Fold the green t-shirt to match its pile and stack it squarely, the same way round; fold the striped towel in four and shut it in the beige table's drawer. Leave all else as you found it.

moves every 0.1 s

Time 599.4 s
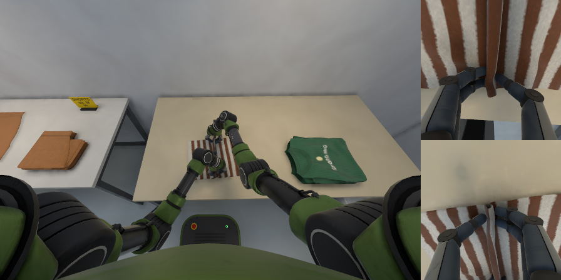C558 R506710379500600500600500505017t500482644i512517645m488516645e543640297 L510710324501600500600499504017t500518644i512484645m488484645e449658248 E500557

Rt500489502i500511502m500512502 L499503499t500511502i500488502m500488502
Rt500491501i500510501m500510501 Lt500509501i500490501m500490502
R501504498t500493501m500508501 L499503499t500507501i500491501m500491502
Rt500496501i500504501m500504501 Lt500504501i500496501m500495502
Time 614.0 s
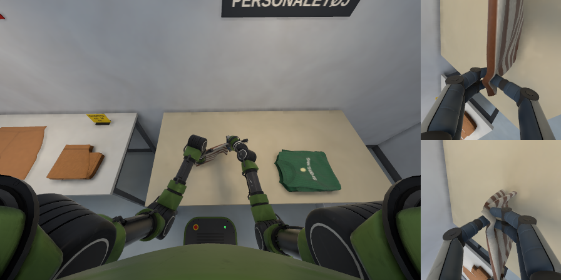C558 R529707371480585549533553422000t500493642i512506644m488506644e556658244 L479707350479585549532553421000t500507641i512494644m488494644e453656257 E500557

B477485483
B468479477
L504497495 B460474471
B453470466
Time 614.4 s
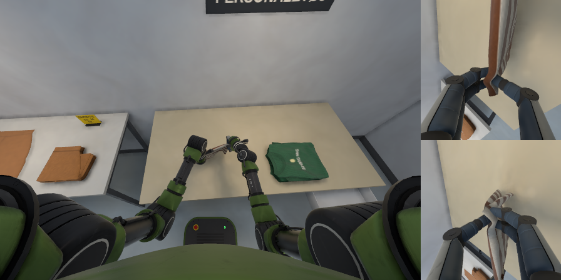C558 R530707370480585549533553422000t500493642i512506644m488506644e557658243 L480707349479585549532553421000t500507641i512494644m488493644e453656255 E500557

B447467462
B443465459
B441464458
B441463457
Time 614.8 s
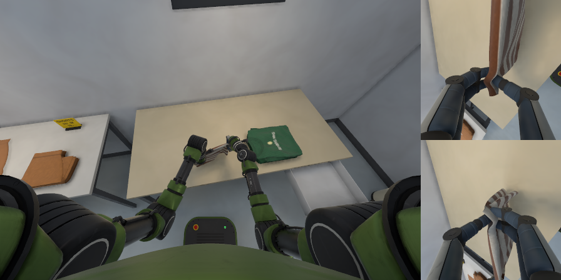C558 R529707371480585549533553422000t500493642i512506644m488506644e555658244 L479707350479585549532553421000t500507641i512494644m488493644e452656257 E500557

B441463458
B443465459
B447467462
B454470466
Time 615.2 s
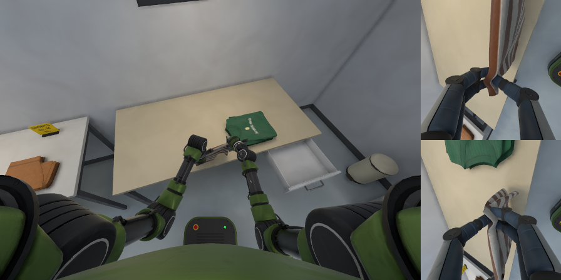C558 R529707372480585549533553422000t500493642i512506644m488506644e554658246 L479707351479585549532553422000t500507641i512494644m488493644e451656258 E500557

B460474471
B468480476
B477485482
B486491490
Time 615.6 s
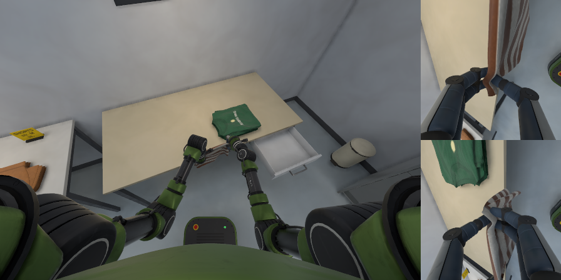C558 R528707373480584549533554422000t500493642i512506644m488506644e554658247 L478707352479585549532553422000t500506641i512494644m488493644e451656260 E500557

B495496496
B501495500
B505490500
R501501501499500500500 B508482500
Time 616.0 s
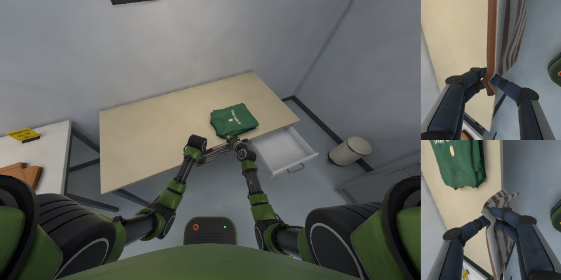C558 R530707372480585549533553422000t500493642i512506644m488506644e557658246 L480707351479585549532553422000t500506641i512494644m488493644e454656258 E500557

R504500499 B511475500
B513468501
B515462500
B517456500
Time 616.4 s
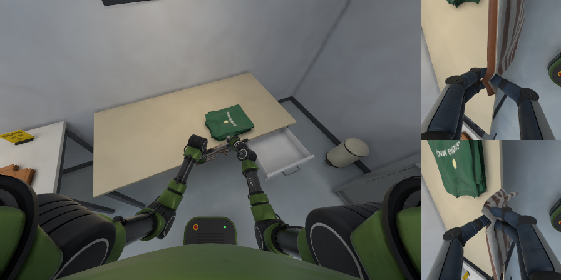C558 R530707372480585549533553422000t500493642i512506644m488506644e556658246 L480707351479585549532553422000t500506641i512494644m488493644e453656258 E500557

B520451500
B522447501
B524443500
B525439500
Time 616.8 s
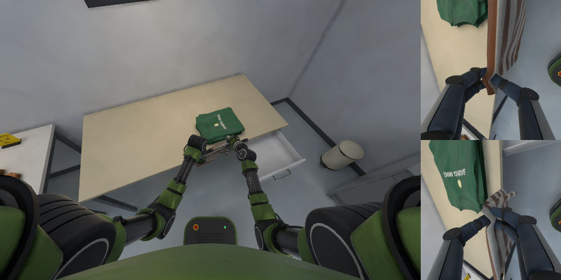C558 R530707372480585549533553422000t500493642i512506644m488506644e556658246 L480707351479585549532553422000t500506641i512494644m488493644e453656258 E500557

B526435500
B527433501
B528431501
B528431500
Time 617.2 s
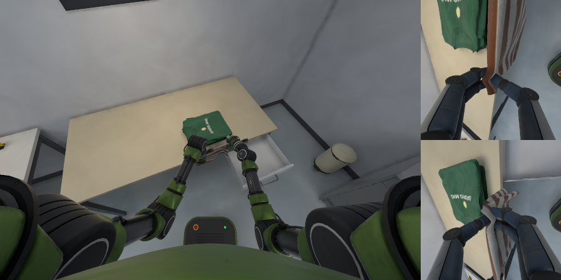C558 R529707372480585549533553422000t500493642i512506644m488506644e555658245 L479707351479585549532553422000t500506641i512494644m488493644e452656258 E500557

B528430500
B528431500
B528432501
B527435500
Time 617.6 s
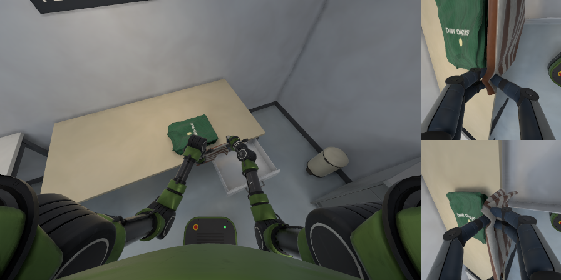C558 R529707372480585549533553422000t500493642i512506644m488506644e555658245 L479707351479585549532553422000t500506641i512494644m488493644e452656258 E500557

B526437500
B525440500
B523444501
B521449500
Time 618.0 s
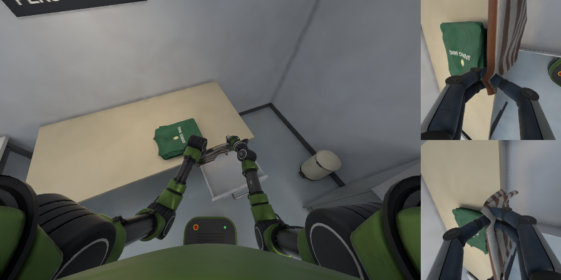C558 R529707371480585549533553422000t500493642i512506644m488506644e555658245 L479707351479585549532553422000t500506641i512494644m488493644e451656257 E500557

B519454500
B517460500
B514466500
B511472500
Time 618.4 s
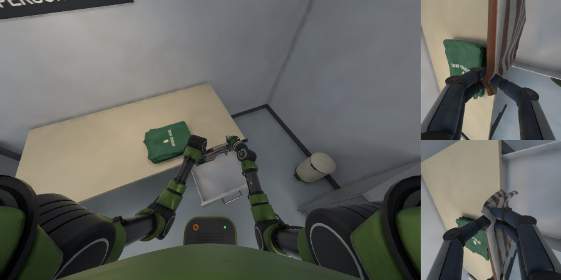C558 R529707371480585549533553422000t500493642i512506644m488506644e554658245 L478707350479585549532553421000t500506641i512494644m488493644e451656257 E500557

B508478500
B506485500
B503492500
hold
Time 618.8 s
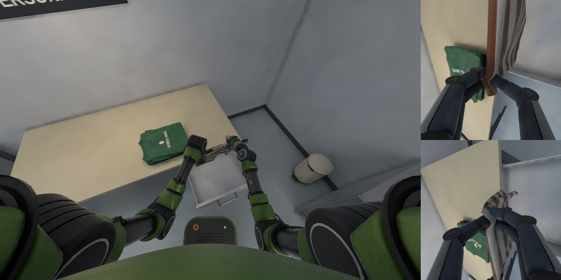C558 R528707371480585549533553422000t500493642i512506644m488506644e554658245 L478707351479585549532553422000t500506641i512494644m488493644e451656257 E500557

hold
hold
hold
hold
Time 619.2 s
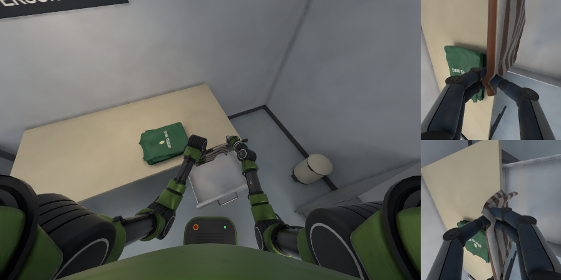C558 R530707372480585549533553422000t500493642i512506644m488506644e556658245 L479707351479585549532553422000t500506641i512494644m488493644e453656258 E500557

hold
hold
hold
hold
